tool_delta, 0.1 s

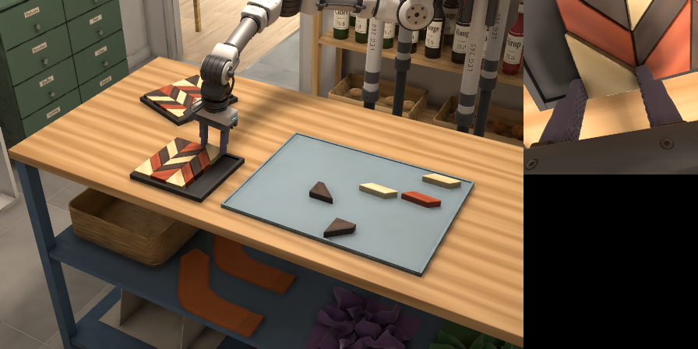R -145 967 1549, -9 99 5, -86 -10 50, 48. Base. Camera 1009, -1 56 83, 100 2 0

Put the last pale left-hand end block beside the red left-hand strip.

R500499505500500500490
